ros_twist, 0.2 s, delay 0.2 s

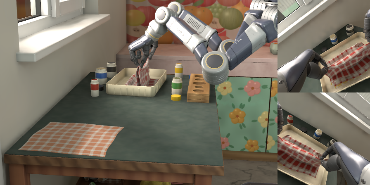R 585 -92 894, 1 13 -99, 100 -8 0, 0, tips 12 42 123, 19 52 124, 6 45 63, -10 43 56, -22 41 51. L 601 103 896, -1 -13 -99, -100 9 0, 0, tips 17 -40 123, 20 -52 124, 6 -45 63, -10 -43 56, -22 -42 51. Base. Camera 374 1922 1278, 12 -96 -26, -99 -13 0

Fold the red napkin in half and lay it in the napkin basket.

right_twist: {linear: {x: 0.061, y: -0.008, z: -0.041}, angular: {x: 0.00, y: 0.00, z: 0.00}}
right_gripper: {position: 0.000}
right_thumb: {thumb_x: 0.000, thumb_y: 0.000, thumb_z: 0.000}
right_index: {index_x: 0.000, index_y: 0.000, index_z: 0.000}
right_middle: {middle_x: 0.000, middle_y: 0.000, middle_z: 0.000}
right_ring: {ring_x: 0.000, ring_y: 0.000, ring_z: 0.000}
right_little: {little_x: 0.000, little_y: 0.000, little_z: 0.000}
left_twist: {linear: {x: 0.066, y: -0.004, z: -0.041}, angular: {x: 0.00, y: 0.00, z: 0.00}}
left_gripper: {position: 0.000}
left_thumb: {thumb_x: 0.000, thumb_y: 0.000, thumb_z: 0.000}
left_index: {index_x: 0.000, index_y: 0.000, index_z: 0.000}
left_middle: {middle_x: 0.000, middle_y: 0.000, middle_z: 0.000}
left_ring: {ring_x: 0.000, ring_y: 0.000, ring_z: 0.000}
left_little: {little_x: 0.000, little_y: 0.000, little_z: 0.000}
cmd_vel: {linear: {x: 0.000, y: 0.000}, angular: {z: 0.00}}
